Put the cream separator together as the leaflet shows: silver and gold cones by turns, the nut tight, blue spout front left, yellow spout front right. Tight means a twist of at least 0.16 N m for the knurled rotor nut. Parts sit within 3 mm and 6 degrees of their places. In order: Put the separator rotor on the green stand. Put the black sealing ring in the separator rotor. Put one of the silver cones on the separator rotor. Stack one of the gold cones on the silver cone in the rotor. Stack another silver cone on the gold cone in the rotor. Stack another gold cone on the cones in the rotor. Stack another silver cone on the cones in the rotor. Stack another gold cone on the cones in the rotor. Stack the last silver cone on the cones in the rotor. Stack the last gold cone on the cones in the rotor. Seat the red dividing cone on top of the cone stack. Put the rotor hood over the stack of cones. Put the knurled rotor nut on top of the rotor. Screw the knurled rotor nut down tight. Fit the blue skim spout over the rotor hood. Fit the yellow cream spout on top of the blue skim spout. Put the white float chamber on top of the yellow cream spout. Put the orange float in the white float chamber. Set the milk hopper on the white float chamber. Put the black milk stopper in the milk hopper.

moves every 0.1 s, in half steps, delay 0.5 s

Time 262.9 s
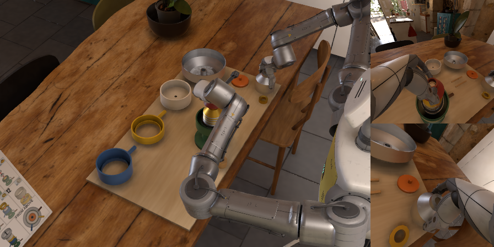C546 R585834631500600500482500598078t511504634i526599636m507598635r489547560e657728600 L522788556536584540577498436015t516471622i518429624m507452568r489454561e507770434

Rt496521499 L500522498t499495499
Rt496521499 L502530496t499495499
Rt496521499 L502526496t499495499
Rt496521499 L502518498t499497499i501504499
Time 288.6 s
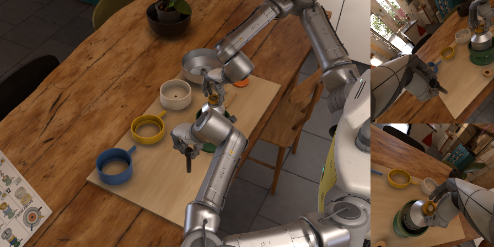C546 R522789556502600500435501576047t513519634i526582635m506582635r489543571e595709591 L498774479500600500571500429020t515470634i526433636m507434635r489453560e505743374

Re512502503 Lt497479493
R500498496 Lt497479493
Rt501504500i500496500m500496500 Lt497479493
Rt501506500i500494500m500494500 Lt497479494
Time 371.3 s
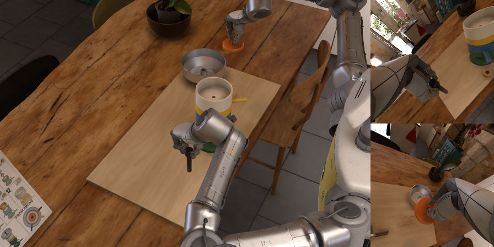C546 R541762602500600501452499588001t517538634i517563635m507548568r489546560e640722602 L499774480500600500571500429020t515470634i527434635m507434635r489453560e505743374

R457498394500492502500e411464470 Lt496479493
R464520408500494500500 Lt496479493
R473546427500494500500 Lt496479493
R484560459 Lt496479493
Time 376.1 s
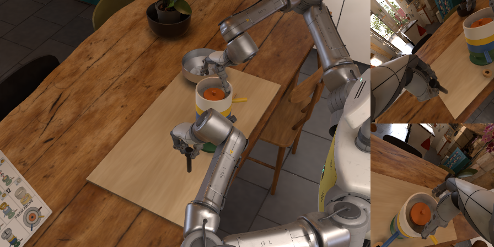C546 R523770556500600502443499582104t509490633i525613635m507611636r489543572e601708593 L498774479500600500571500429020t515470634i526434635m507434635r489453560e505743374

R501502604t502510500i500490500m500489500 Lt496479493
R499508604t502510500i500490500m500489500e543522516 Lt496479493
R499516604t502510500i500490500m500489500e536518512 Lt496479493
R497522602502502502500t502510500i500490500m500495500 Lt496479493
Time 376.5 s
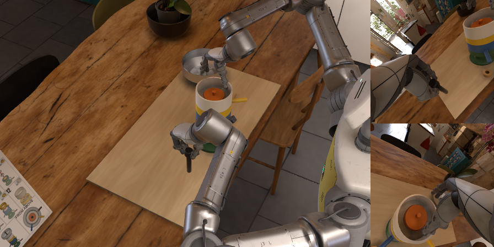C546 R522770563500600502443499582090t510497634i525605636m506602636r489543572e604710595 L498774479500600500571500429020t515470634i526434635m507434635r489453560e505743374

R498530598500504502500t502510500i500490500m500495500 Lt496479493
R498538596500504500500t500501500i500499500 Lt496479494
R498544596t500505500i500498500m500493499r500501498 Lt496479494
R496544592502504502500t500500501i500497500m500498500r500501500 Lt496479493
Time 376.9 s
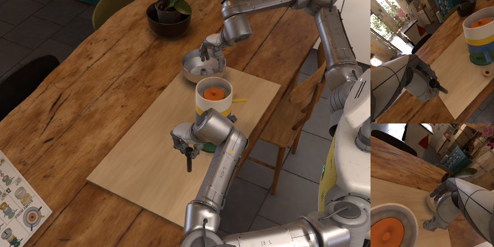C546 R521771585501600501443499582064t512510634i525592636m506588636r489543572e614715600 L499774480500600500571500429020t515470634i526434635m507434635r489453560e505743374

R496544592t501504500 Lt496479493
R496544592502504502500t500504499i500497499m500499499r500499500 Lt496479493
R496548592500504502500t500502500i500499500m501500500r500499500 Lt496479493
R496550588500504502500e474518505 Lt496479493
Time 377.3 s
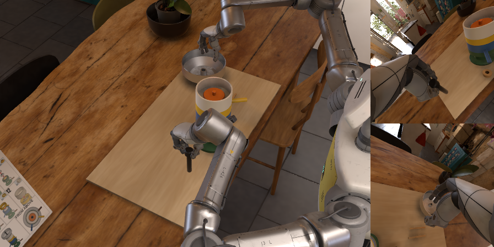C546 R520779607501600500444500583048t513518634i525584636m506581636r489543572e619720602 L499774479500600500571500429020t515470634i526434635m507434635r489453560e505743374

R496558584502504502500t500499500e468522505 Lt496479494
R497566576502504502500m500501500e466526504 Lt496479494
R497578562 Lt496479493
R498584550502502502500 Lt496479493
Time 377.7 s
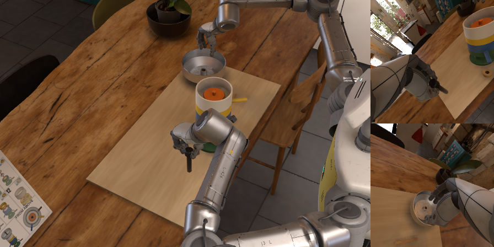C546 R519789627501600500447500585040t514523634i525579635m506579635r489543571e619725604 L499774479500600500571500429020t515470634i526434635m507434635r489453560e505743374

R498578534 Lt496479493
R499560520500502502500 Lt496479493
R500534508 Lt496479493
R498512498 Lt496479494
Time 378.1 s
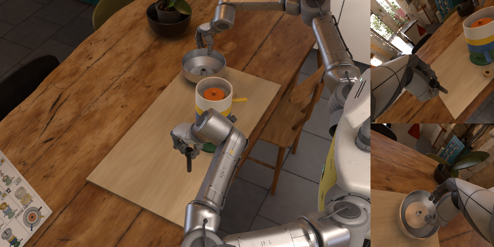C546 R517803645502600500449501586042t514522634i525580636m507580635r489543571e614729605 L498774479500600500571500429020t515470634i526434635m507434635r489453560e505743374

R500500496502500502500 Lt496479494
Lt496479493
Lt496479493
Lt496479493
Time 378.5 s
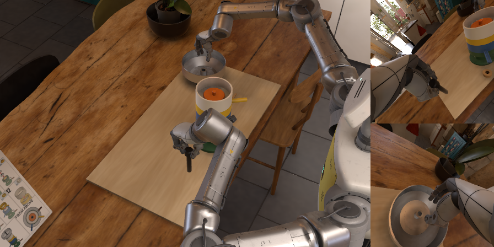C546 R517818653501600499450501587042t514522634i525580636m507580635r489543571e609736606 L498774480500600500571500429020t515470634i526434635m507434635r489453560e505743374

Lt496479493
Lt496479494
Lt496479494
R500496496 Lt496479494
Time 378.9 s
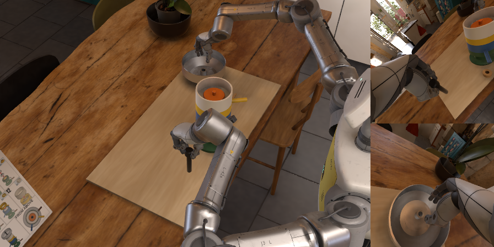C546 R517819653500600500450500587042t514522634i525580636m507580635r489543571e608737606 L499774479500600500571500429020t515470634i526434635m507434635r489453560e505743374

Lt496479493
Lt496479493
Lt496479493
Lt496479493
R502504496 Lt496479493
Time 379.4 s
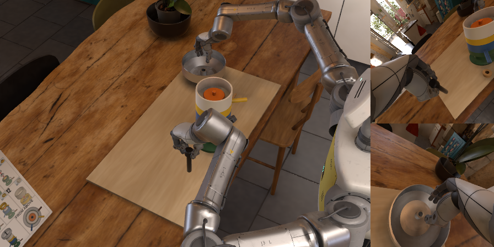C546 R517819653500600500450500587042t514522634i525580636m507580635r489543571e608737606 L498774479500600500571500429020t515470634i526434635m507434635r489453560e505743374

R502522496 Lt496479494
R502544496 Lt496479494
R502558498 Lt496479494
R500562498 Lt496479493
R500554498 Lt496479493
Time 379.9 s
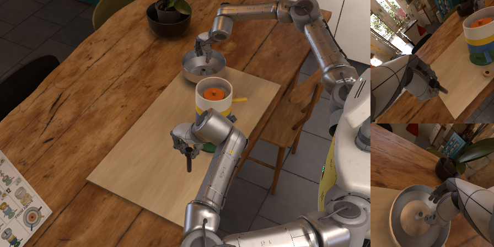C546 R516819653500600500450500587042t514522634i525580636m507580635r489543571e608737606 L498774479500600500571500429020t515470634i526434635m507434635r489453560e505743374

R502544496 Lt496479493
R502532496 Lt496479493
R502520498t500502500i500496500m500497500 Lt496479493
R502510498t501504500i500494500m500495500e484506497 Lt496479494
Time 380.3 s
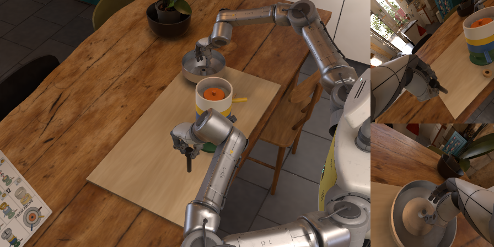C546 R517827652501600500450501587042t514522634i525580636m507580635r489543571e606741606 L498774479500600500571500429020t515470634i526434635m507434635r489453560e505743374

R502504496i500494499m500495500 Lt496479494
Rt501504500i500494499m500495500 Lt496479494
Ri500495500m500495500 Lt496479493
Rt500503500m500495500 Lt496479493
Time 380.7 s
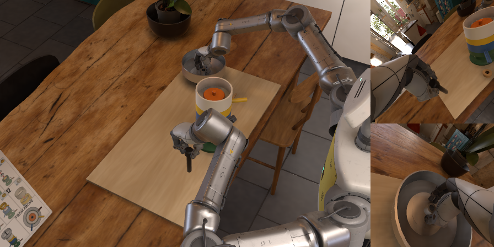C546 R517838652501600500450501587042t514522634i525580636m507580635r489543571e603746606 L498774479500600500571500429020t515470634i526434635m507434635r489453560e505743374

Rt500503500i500496500m500495500 Lt496479493
Rt501504500i500495500m500495500 Lt496479493
Ri500495500m499500500 Lt496479493
Rt500499500i500499500m500499500 Lt496479494i498511497
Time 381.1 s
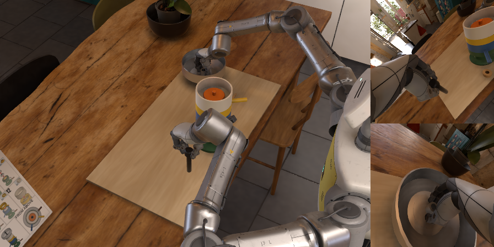C546 R517840652500600500450500587031t515526634i525573635m507574635r489543571e601746606 L498774479500600500571500429020t515470634i526434635m507434635r489453560e505743374

Rt500508498i499496498m500495498r500500499 Lt496479494
Rt502518495i498491497m500490496r500500497 Lt496479493
Rt502524493i498488496m499488495 Lt496479493
Rt502525492i498487496m499487495r500500497 Lt496479493
